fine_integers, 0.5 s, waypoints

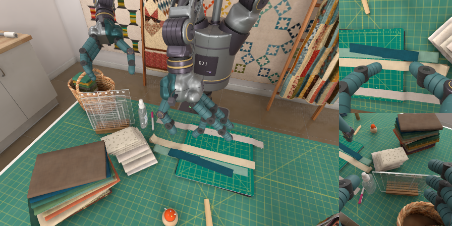R 692 -350 281, 71 39 -59, 49 -87 2, 146, tips 0 -94 232, 37 80 234, 0 80 234, -37 80 234. L 827 31 170, 21 16 -96, 3 -99 -16, 59, tips 0 45 232, 37 -164 206, 0 -42 234, -37 -164 207. Camera 1299 134 718, -68 -23 -69, -32 95 0
69247,-34977,28112,-25352,-6842,-13009,14584,0,-9398,23231,3685,8017,23443,0,8016,23443,-3685,8016,23443,82718,3139,17006,-29620,-185,-3222,5907,0,4491,23207,3685,-16440,20629,0,-4246,23445,-3685,-16412,20661

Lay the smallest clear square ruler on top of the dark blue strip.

71756,-34993,28883,-27158,-8058,-9829,12779,0,-8062,23203,3685,7270,23443,0,7269,23443,-3685,7269,23443,80453,9667,20048,-29531,-246,-3121,5926,0,4497,23193,3685,-16432,20637,0,-4260,23437,-3685,-16444,20631
